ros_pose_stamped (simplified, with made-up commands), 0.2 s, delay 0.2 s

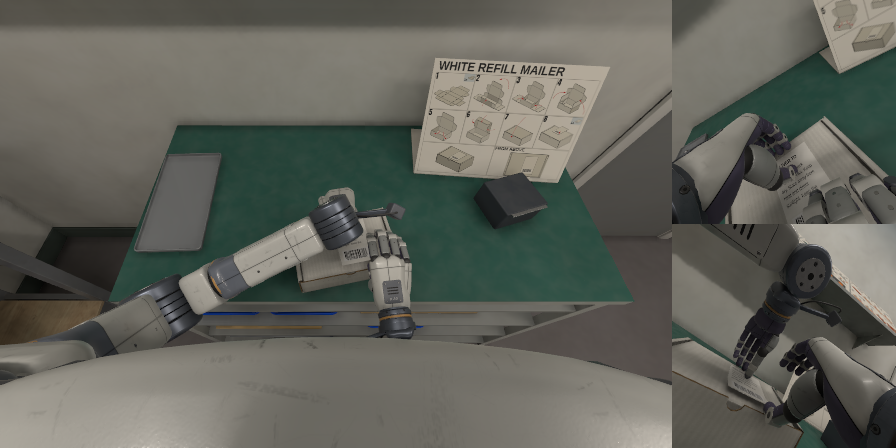R 378 -77 919, 83 8 -55, 54 6 84, 58, tips 19 6 122, 21 79 125, 4 79 125, -13 80 122, -28 81 109. L 468 -29 891, 5 -13 -99, -99 -9 -3, 24, tips 15 -26 125, 21 -66 126, 5 -65 125, -12 -66 122, -27 -68 109. Base. Head 0 60. Camera 115 1 1485, 50 0 -86, 0 -100 0
right_pose: {position: {x: 0.3778, y: -0.0772, z: 0.9190}, orientation: {x: 0.589, y: 0.653, z: 0.351, w: 0.323}}
right_gripper: {position: 0.0585}
right_thumb: {thumb_x: 0.0190, thumb_y: 0.0057, thumb_z: 0.1220}
right_index: {index_x: 0.0211, index_y: 0.0788, index_z: 0.1251}
right_middle: {middle_x: 0.0040, middle_y: 0.0795, middle_z: 0.1250}
right_ring: {ring_x: -0.0129, ring_y: 0.0798, ring_z: 0.1219}
right_little: {little_x: -0.0279, little_y: 0.0813, little_z: 0.1092}
left_pose: {position: {x: 0.4684, y: -0.0292, z: 0.8907}, orientation: {x: 0.737, y: -0.672, z: 0.061, w: 0.033}}
left_gripper: {position: 0.0236}
left_thumb: {thumb_x: 0.0155, thumb_y: -0.0264, thumb_z: 0.1247}
left_index: {index_x: 0.0210, index_y: -0.0656, index_z: 0.1258}
left_middle: {middle_x: 0.0045, middle_y: -0.0646, middle_z: 0.1249}
left_ring: {ring_x: -0.0123, ring_y: -0.0664, ring_z: 0.1218}
left_little: {little_x: -0.0274, little_y: -0.0683, little_z: 0.1091}
base: {forward: 0.0000, left: 0.0000, turn_left: 0.000}
head: {pan: 0.001, tilt: 1.046}

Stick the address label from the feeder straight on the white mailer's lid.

right_pose: {position: {x: 0.4180, y: -0.1610, z: 0.9296}, orientation: {x: 0.600, y: 0.679, z: 0.337, w: 0.257}}
right_gripper: {position: 0.0512}
right_thumb: {thumb_x: 0.0150, thumb_y: 0.0144, thumb_z: 0.1240}
right_index: {index_x: 0.0214, index_y: 0.0790, index_z: 0.1251}
right_middle: {middle_x: 0.0041, middle_y: 0.0796, middle_z: 0.1250}
right_ring: {ring_x: -0.0130, ring_y: 0.0802, ring_z: 0.1219}
right_little: {little_x: -0.0279, little_y: 0.0814, little_z: 0.1092}
left_pose: {position: {x: 0.4384, y: -0.0334, z: 0.8845}, orientation: {x: 0.739, y: -0.672, z: 0.038, w: 0.014}}
left_gripper: {position: 0.0255}
left_thumb: {thumb_x: 0.0150, thumb_y: -0.0286, thumb_z: 0.1241}
left_index: {index_x: 0.0210, index_y: -0.0658, index_z: 0.1258}
left_middle: {middle_x: 0.0032, middle_y: -0.0710, middle_z: 0.1275}
left_ring: {ring_x: -0.0124, ring_y: -0.0669, ring_z: 0.1218}
left_little: {little_x: -0.0274, little_y: -0.0688, little_z: 0.1090}
